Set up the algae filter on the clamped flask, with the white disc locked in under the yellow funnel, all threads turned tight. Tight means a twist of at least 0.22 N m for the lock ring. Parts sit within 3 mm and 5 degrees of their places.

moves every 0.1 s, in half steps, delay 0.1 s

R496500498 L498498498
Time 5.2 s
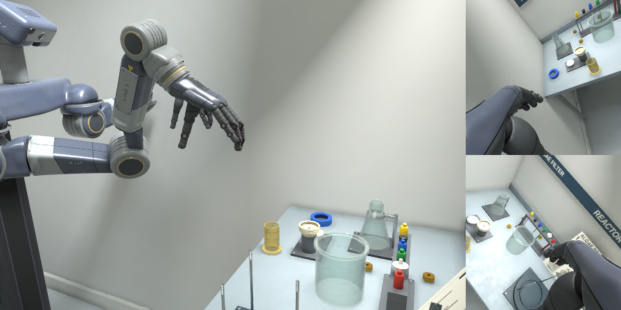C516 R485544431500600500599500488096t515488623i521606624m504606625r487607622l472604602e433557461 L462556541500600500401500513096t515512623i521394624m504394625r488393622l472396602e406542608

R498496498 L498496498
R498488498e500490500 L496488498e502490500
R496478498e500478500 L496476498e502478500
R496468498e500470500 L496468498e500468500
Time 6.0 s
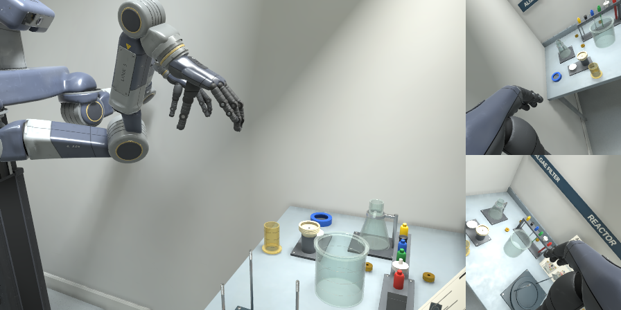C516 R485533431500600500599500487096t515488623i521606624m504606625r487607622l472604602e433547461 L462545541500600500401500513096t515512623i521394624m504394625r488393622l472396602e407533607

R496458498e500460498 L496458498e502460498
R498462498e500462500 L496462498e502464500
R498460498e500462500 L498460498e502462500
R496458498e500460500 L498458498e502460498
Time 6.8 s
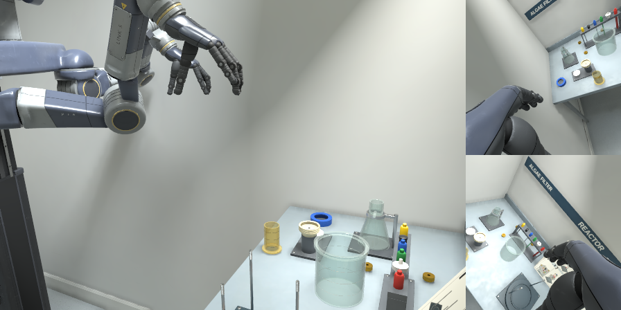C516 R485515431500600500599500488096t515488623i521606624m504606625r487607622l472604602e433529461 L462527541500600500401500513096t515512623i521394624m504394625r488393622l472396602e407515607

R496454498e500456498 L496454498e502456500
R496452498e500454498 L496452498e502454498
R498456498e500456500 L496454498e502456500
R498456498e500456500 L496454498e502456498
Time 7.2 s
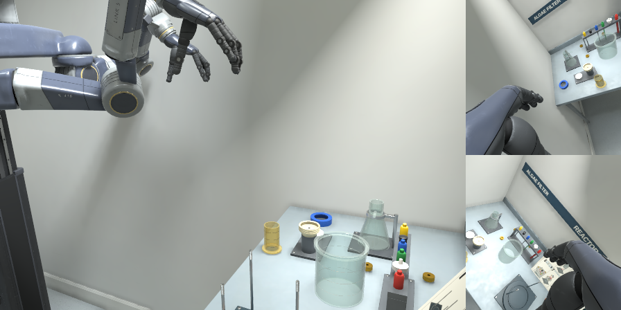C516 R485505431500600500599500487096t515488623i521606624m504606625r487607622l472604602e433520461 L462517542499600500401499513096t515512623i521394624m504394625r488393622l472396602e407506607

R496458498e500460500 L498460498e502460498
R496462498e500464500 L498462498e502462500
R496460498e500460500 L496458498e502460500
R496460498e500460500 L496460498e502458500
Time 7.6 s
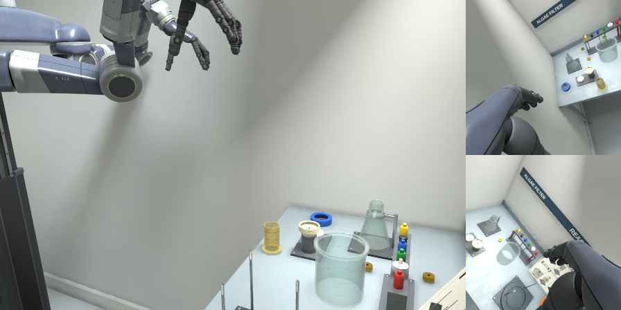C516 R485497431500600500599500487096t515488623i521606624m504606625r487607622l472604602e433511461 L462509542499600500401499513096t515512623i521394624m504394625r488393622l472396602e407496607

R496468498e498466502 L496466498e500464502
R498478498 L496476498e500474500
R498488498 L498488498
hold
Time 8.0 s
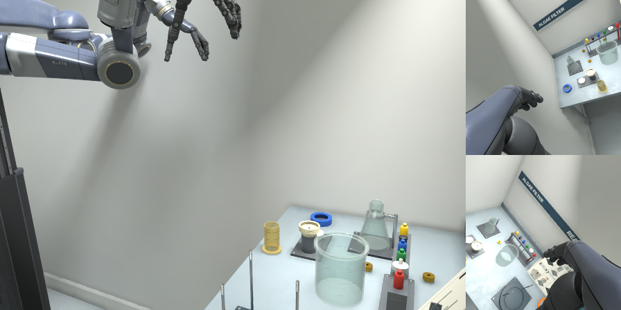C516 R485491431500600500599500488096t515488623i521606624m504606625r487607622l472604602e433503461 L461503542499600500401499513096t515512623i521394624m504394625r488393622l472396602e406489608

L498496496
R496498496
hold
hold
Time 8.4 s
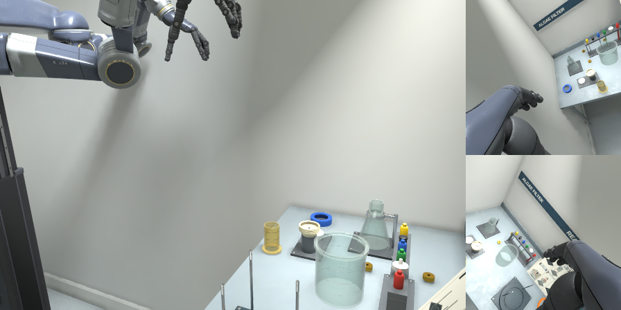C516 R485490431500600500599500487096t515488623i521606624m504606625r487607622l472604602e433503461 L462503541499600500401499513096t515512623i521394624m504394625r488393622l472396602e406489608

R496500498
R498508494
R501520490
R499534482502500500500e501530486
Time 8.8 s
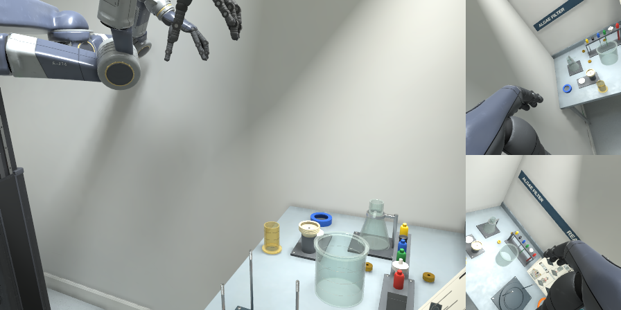C516 R485492430500600500599500488096t515488623i521606624m504606625r487607622l472604602e433504461 L462502542500600500401500513096t515512623i521394624m504394625r488393622l472396602e406489608

R498548476e499544480
R496560470502498500500e495556478
R494572464e492564471
R489582459502500502500e488570467
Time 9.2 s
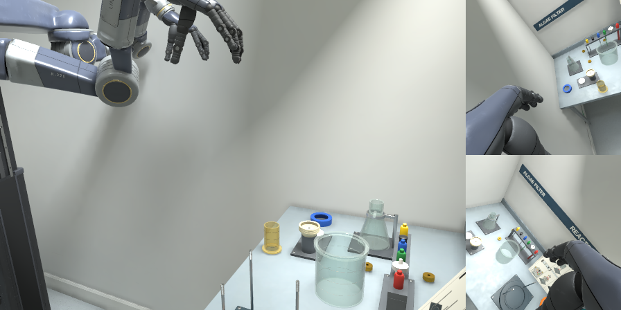C516 R485504425500600501599501488096t515488623i521606624m504606625r487607622l472604602e432513457 L462502541499600500401499513096t515512623i521394624m504394625r488393622l472396602e406488608

R481586455502500502500e480578467
R473590452e472582464
R465592450502500500500e464584462
R457592447e456584461
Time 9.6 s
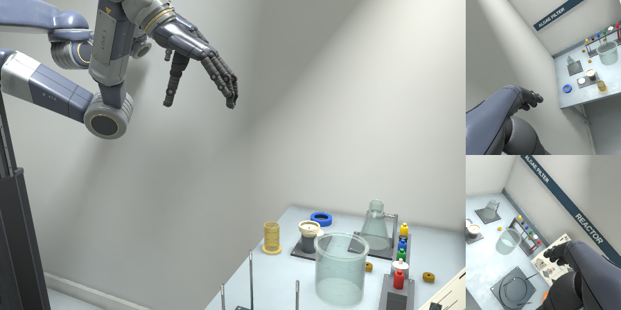C516 R481523415499600502599502488096t515488623i521606624m504606625r487607622l472604602e428530450 L462502541499600500401499513096t515512623i521394624m504394625r488393622l472396602e406488608

R449588449e448580463
R443582452500502498500e440576466
R437576456e436570470
R434568462e436562474
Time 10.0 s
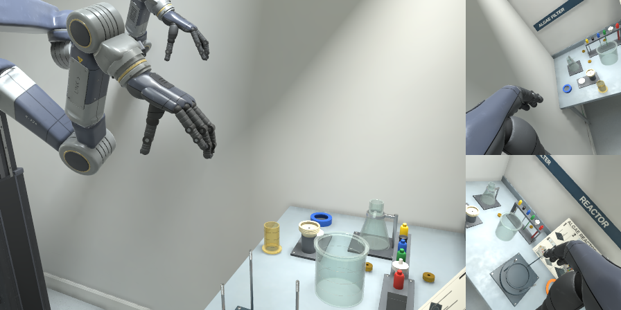C516 R470542405500600502599501488096t515488623i521606624m504606625r487607622l472604602e416548442 L462502541499600500401499513096t515512623i521394624m504394625r488393622l472396602e406488608

R434560468498500500500e435552478
R438550472e437544484
R441542476498500500500e441536486
R447534483e446528491
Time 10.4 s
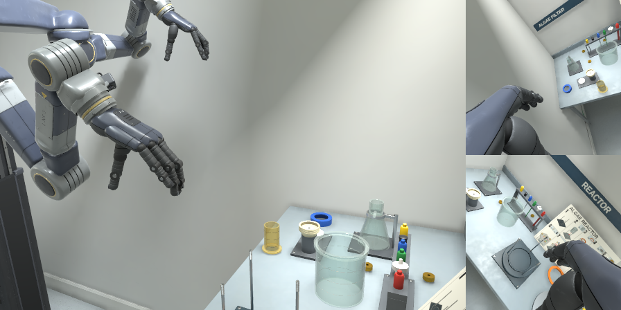C516 R456555398500600501599500487096t515488623i521606624m504606625r487607622l472604602e402560437 L462502541499600500401499513096t515512623i521394624m504394625r488393622l472396602e406488608

R455526489e456522493
R464518492498500500500e466516496
R476512494e478510499
R486504497e490504499
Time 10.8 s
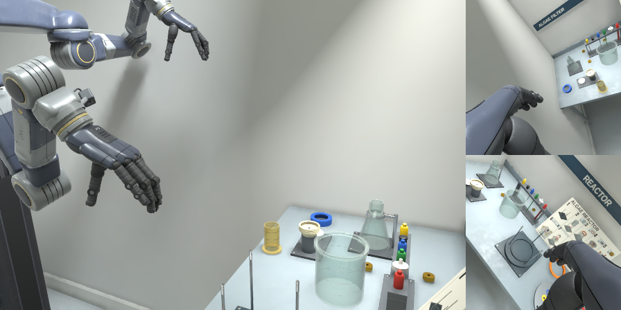C516 R448560396500600500599500488096t515488623i521606624m504606625r487607622l472604602e391565436 L462502541499600500401499513096t515512623i521394624m504394625r488393622l472396602e406489608

Re498500498
hold
R498500500
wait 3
R496498498
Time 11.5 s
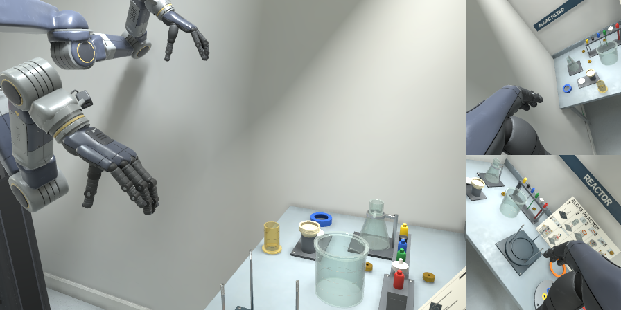C516 R447561396500600500599500488096t515488623i521606624m504606625r487607622l472604602e390566436 L462502541499600500401499513096t515512623i521394624m504394625r488393622l472396602e407488608

hold
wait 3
L500500498500500498500
L506502496498502496500e512518495
L510506493498504494500e520534493
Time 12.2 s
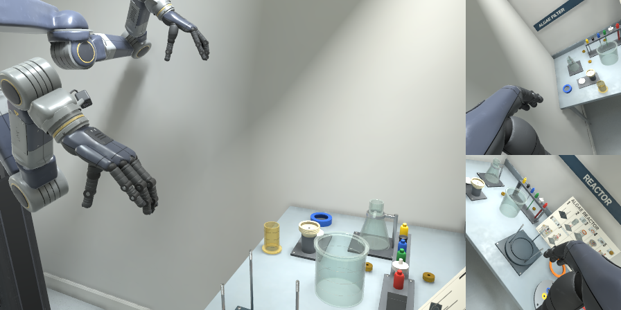C516 R447560396500600500599500488096t515488623i521606624m504606625r487607622l472604602e390566436 L462502541500600500401500513096t515512623i521394624m504394625r488393622l472396602e407489608

L515510491496504494500e525540490
L521512487497504492500e527548488
L523516485497506490500e533560478
L525520482495506490500e534570474
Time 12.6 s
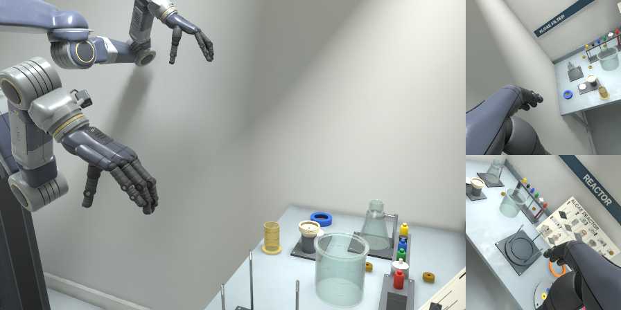C516 R447560396500600500599500488096t515488623i521606624m504606625r487607622l472604602e390566436 L466505539505600498401505516096t515512623i521394624m504394625r488393622l472396602e411497606

L527526478495504492500e534576468
L528532476495504492500e535584456
L528536474495502492500e529590452
L526542472495500492500e522590445
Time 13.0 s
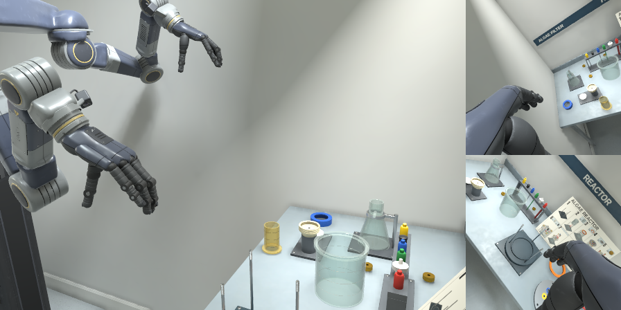C516 R447560396500600500599500488096t515488623i521606624m504606625r487607622l472604602e390566436 L473510535511599493403512519096t515512623i521394624m504394625r488393622l472396602e419514598

L520548469494500494500e514592437
L514556467e507592430
L508562466498498500500e499588428
L502566468500496502500e489582427
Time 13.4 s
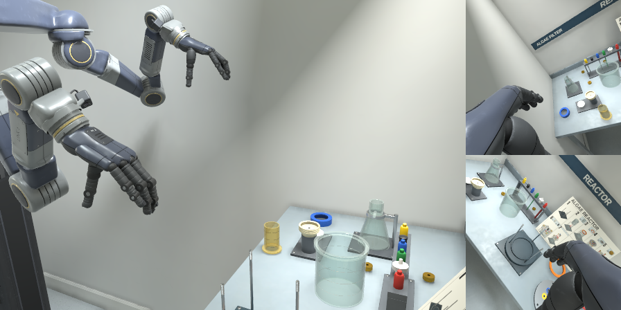C516 R447560396500600500599500488096t515488623i521606624m504606625r487607622l472604602e390566436 L478521528515598489403517519096t515512623i521394624m504394625r488393622l472396602e422534585

L496568468502496504500e479576426
L488570469502496506500e471568428
R496500500 L482570473503496508500e464562434
L477568476505496508500e462552439
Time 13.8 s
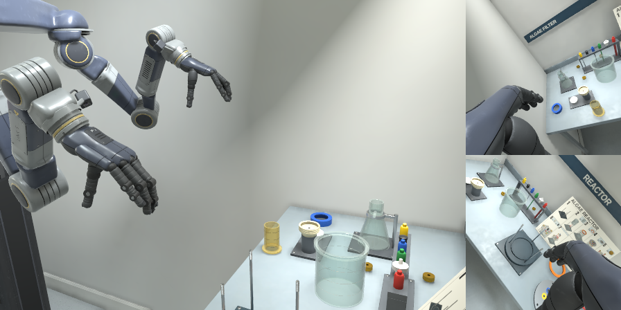C516 R447560396500600500599500488096t515488623i521606624m504606625r487607622l472604602e390566436 L478536521512599490402514516096t515512623i521394624m504394625r488393622l472396602e417551569

L473564480507496508500e459544447
L471558484507496510500e461536455
L471550486507498508500e464528462
L473542490507498508500e468522470
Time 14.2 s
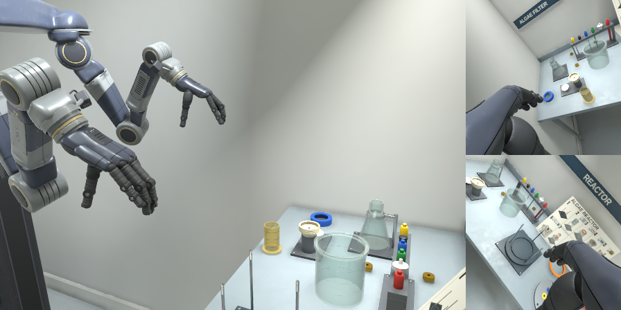C516 R446561396500600500599500488096t515488623i521606624m504606625r487607622l472604602e390566436 L472551517505600495401506514096t515512623i521394624m504394625r488393622l472396602e408561557

L476532492506498506500e473514478
L482522495506500504500e479510485
L488514497
L492506499
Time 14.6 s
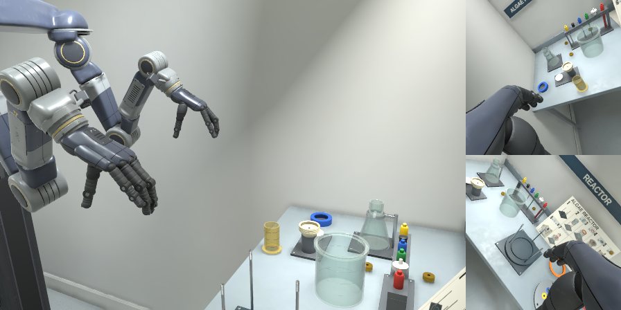C516 R446561395500600500599500488096t515488623i521606624m504606625r487607622l472604602e389566436 L468558515500600500401501513096t515512623i521394624m504394625r488393622l472396602e401565552

hold
hold
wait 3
L496498502
hold
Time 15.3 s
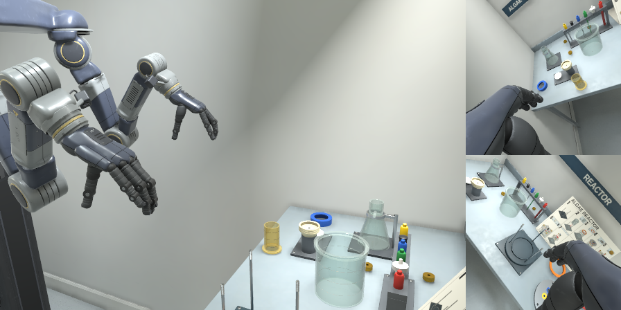C516 R446561396500600500599500488096t515488623i521606624m504606625r487607622l472604602e389566436 L467559515500600500401500513096t515512623i521394624m504394625r488393622l472396602e400566551

hold
hold
L498498500
L500496498e505502490
L500494498e501504478
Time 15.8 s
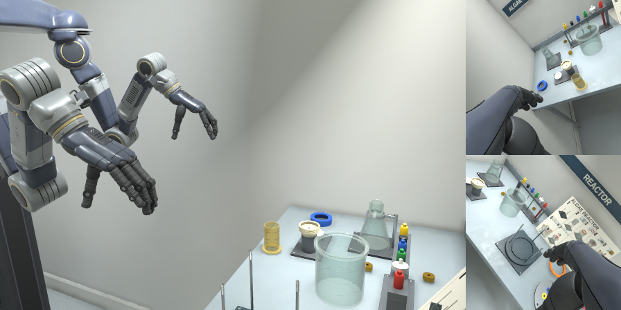C516 R446561396500600500599500488096t515488623i521606624m504606625r487607622l472604602e389566436 L467559515500600500401500513096t515512623i521394624m504394625r488393622l472396602e400566551

L500494498e496506470
Le492506465
L496502500e488508465
L496504504e488508471
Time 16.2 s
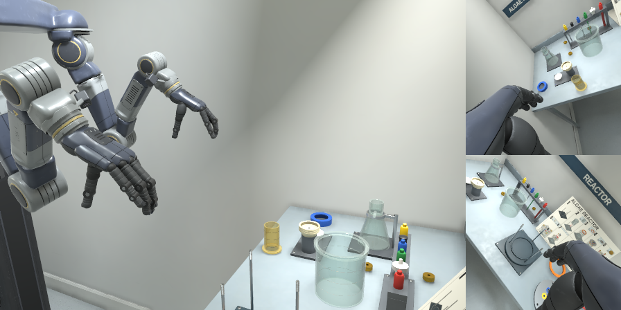C516 R446561395500600500599500488096t515488623i521606624m504606625r487607622l472604602e389566436 L467558515500600500401500513096t515512623i521394624m504394625r488393622l472396602e400567545

L496504504e491506479
L496502504e495502488
hold
hold
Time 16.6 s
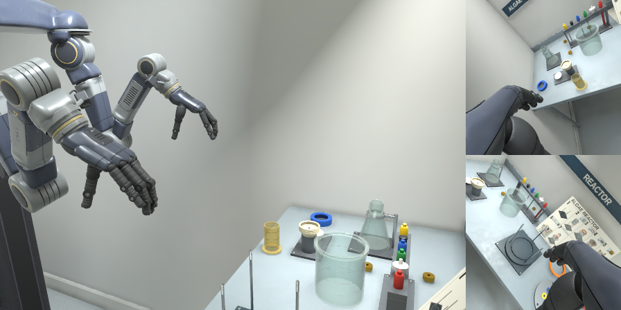C516 R446561395500600500599500488096t515488623i521606624m504606625r487607622l472604602e390566436 L467559515500600500401500513096t515512623i521394624m504394625r488393622l472396602e397568541

hold
B502500500
B508501499
B515501499
B522502498
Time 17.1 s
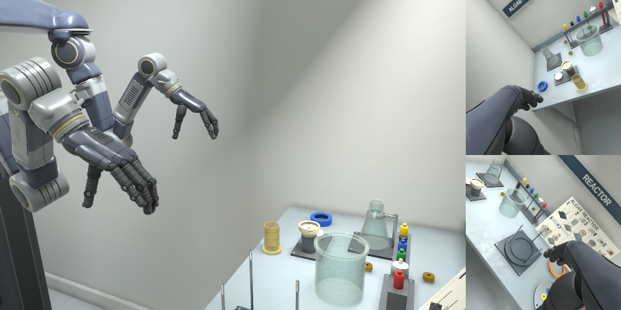C516 R448560395500600500599500487096t515488623i521606624m504606625r487607622l472604602e391566436 L468559515500600500401500513096t515512623i521394624m504394625r488393622l472396602e399568540

L506502500500500502500 B528502498
B534503497
B540504497
B545504496
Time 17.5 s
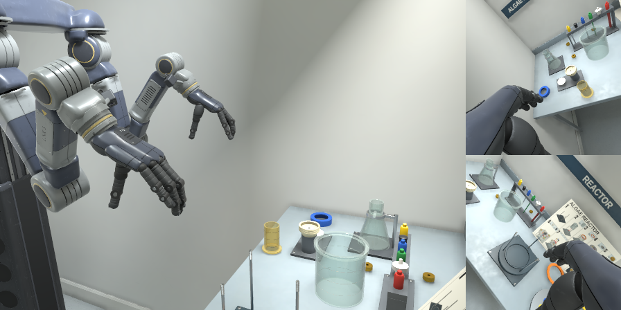C516 R461561394500600500599500487096t515488623i521606624m504606625r487607622l472604602e402566435 L482559513500600500401500514096t515512623i521394624m504394625r488393622l472396602e411568540

B549504496
B552504496
B555505496
B557505495
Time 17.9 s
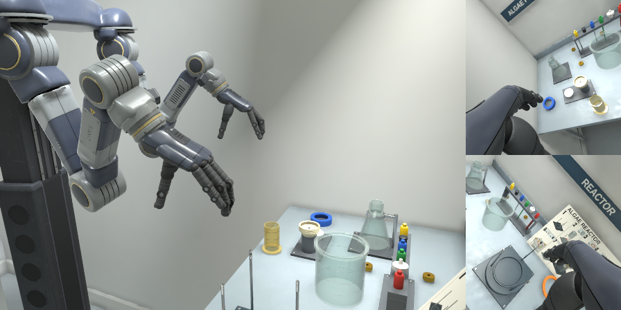C516 R482561392500600500599500485096t515488623i521606624m504606625r487607622l472604602e423566433 L505559511500600500401500515096t515512623i521394624m504394625r488393622l472396602e433568538

B559505495
B559504495
B558505495
B556505495
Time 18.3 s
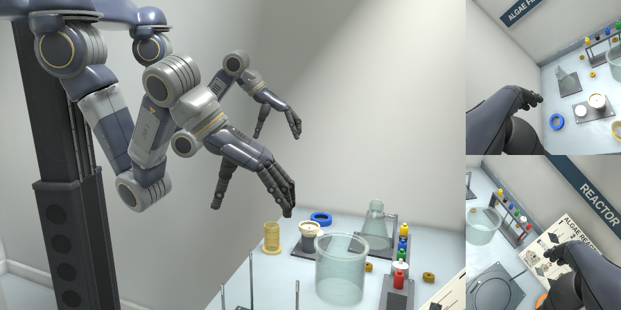C516 R506561388500600500599500484096t515488623i521606624m504606625r487607622l472604602e448566431 L531559507499600500401499516096t515512623i521394624m504394625r488393622l472396602e460568535

B554505496
B551504496
B548504496
B543504497
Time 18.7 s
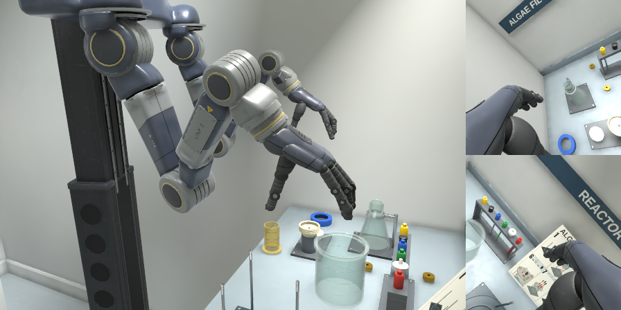C516 R528561385500600500598500483096t515488623i521606624m504606625r487607622l472604602e471566429 L555559504499600500402499518096t515512623i521394624m504394625r488393622l472396602e484568533

B538503497
B532502497
B526502498
L494498500 B519502499
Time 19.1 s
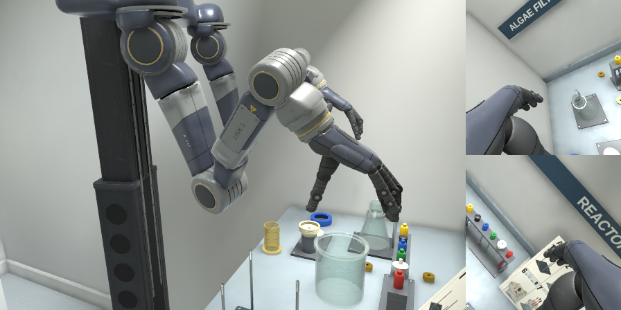C516 R544561383500600500598500482096t515488623i521606624m504606625r487607622l472604602e487566426 L571559501499600500402499519096t515512623i521394624m504394625r488393622l472396602e502568531

B513501499
hold
hold
hold
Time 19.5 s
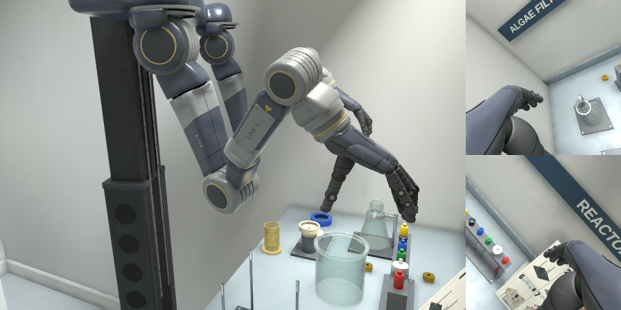C516 R548561382500600500598500482096t515488623i521606624m504606625r487607622l472604602e493566426 L575559500499600500402499519096t515512623i521394624m504394625r488393622l472396602e508568530

hold
hold
hold
L486524488500502500500t500494501i500506501m500507500r500507500l500505503
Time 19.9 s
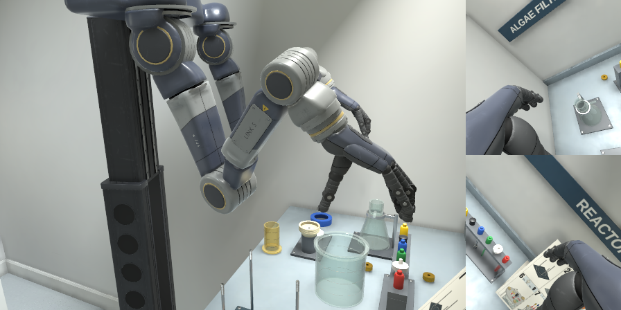C516 R547561382500600500598500482096t515488623i521606624m504606625r487607622l472604602e493566426 L575559500500600500402500519096t515512623i521394624m504394625r488393622l472396602e507568530

L468548476500506500500t500489501i500512501m500512500r500512500l500509505
L454564466500512500500t500488501i500513501m500512500r500512500l500509504
L448574462500514498500t500491500m500506500r500506500l501506503
L448582460500516498500t500488501i500505501m500503500r500506500l501504502
